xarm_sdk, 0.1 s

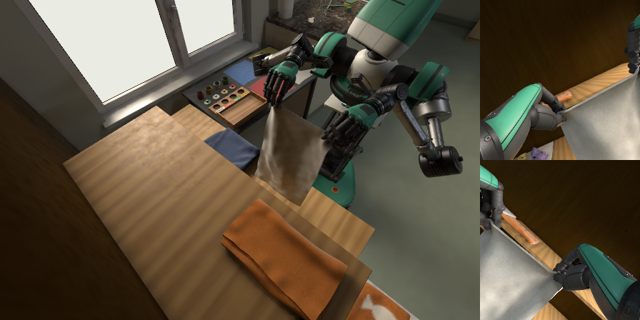R 572 -111 484, 64 8 -76, 73 21 64, 0, tips 15 42 124, 22 52 126, 5 49 125, -12 47 122, -28 49 109. L 576 81 463, 66 -27 -70, -73 -2 -68, 0, tips 14 -41 125, 22 -53 126, 6 -51 125, -13 -47 122, -28 -49 109. Base. Camera 1035 202 949, -39 -43 -81, -69 73 -6
right.set_servo_cartesian([572.1, -110.6, 484.3, 139.7, 4.5, 102.4])
right.set_gripper_position(0)
right.move_thumb(15.1, 42.0, 124.1)
right.move_index(21.8, 52.1, 126.2)
right.move_middle(4.7, 48.8, 125.0)
right.move_ring(-12.3, 47.0, 121.8)
right.move_little(-27.6, 49.0, 109.2)
left.set_servo_cartesian([575.8, 80.9, 463.1, -136.0, -12.0, -100.0])
left.set_gripper_position(0)
left.move_thumb(14.4, -41.0, 124.7)
left.move_index(22.4, -52.8, 126.4)
left.move_middle(6.4, -51.2, 125.4)
left.move_ring(-13.0, -47.2, 121.8)
left.move_little(-27.6, -48.9, 109.4)
base.move(0.0, 0.0, 0.0)

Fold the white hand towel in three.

right.set_servo_cartesian([563.6, -113.8, 488.1, 144.2, -1.0, 101.6])
right.move_thumb(21.9, 85.1, 96.2)
right.move_index(18.3, 24.8, 112.0)
right.move_middle(5.0, 36.6, 117.9)
right.move_ring(-12.2, 47.5, 121.8)
right.move_little(-27.5, 49.0, 109.2)
left.set_servo_cartesian([566.3, 80.4, 483.3, -142.4, -8.5, -99.8])
left.move_thumb(21.5, -86.2, 95.6)
left.move_index(17.9, -24.4, 112.0)
left.move_middle(4.9, -38.2, 118.0)
left.move_ring(-13.0, -47.4, 121.7)
left.move_little(-27.7, -49.2, 109.4)
base.move(0.1, 0.0, 0.0)
